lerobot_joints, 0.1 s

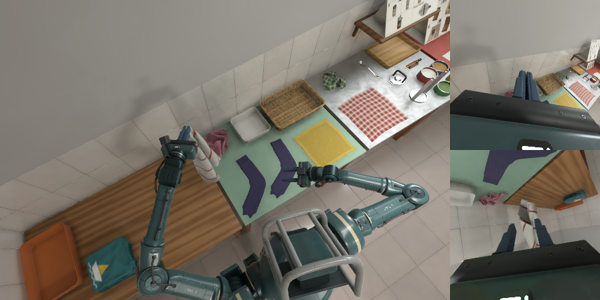R joints 101 100 -110 143 -87 28 -14, 362 -214 309, 55 65 -53, -76 65 -1, 39. L joints 137 39 -107 83 110 -36 -165, 602 111 685, 78 -55 -28, -58 -82 0, 3. Torso joints 482. Base. Camera 123 129 1402, 42 -13 -90, -47 -88 -10
{"right_j1.pos": 100.7, "right_j2.pos": 100.2, "right_j3.pos": -109.8, "right_j4.pos": 142.6, "right_j5.pos": -87.0, "right_j6.pos": 28.3, "right_j7.pos": -14.0, "right_grip.pos": 35, "left_j1.pos": 137.3, "left_j2.pos": 39.1, "left_j3.pos": -107.1, "left_j4.pos": 83.0, "left_j5.pos": 110.0, "left_j6.pos": -35.5, "left_j7.pos": -165.5, "left_grip.pos": 3, "t1.pos": 481.9, "forward.pos": 0.0, "left.pos": 0.0, "turn_left.pos": 0.0}

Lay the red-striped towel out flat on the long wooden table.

{"right_j1.pos": 100.7, "right_j2.pos": 100.3, "right_j3.pos": -109.8, "right_j4.pos": 142.7, "right_j5.pos": -86.9, "right_j6.pos": 28.4, "right_j7.pos": -14.2, "right_grip.pos": 35, "left_j1.pos": 137.5, "left_j2.pos": 39.2, "left_j3.pos": -107.1, "left_j4.pos": 83.2, "left_j5.pos": 109.9, "left_j6.pos": -35.5, "left_j7.pos": -165.3, "left_grip.pos": 4, "t1.pos": 482.0, "forward.pos": 3.3, "left.pos": 35.1, "turn_left.pos": 0.1}
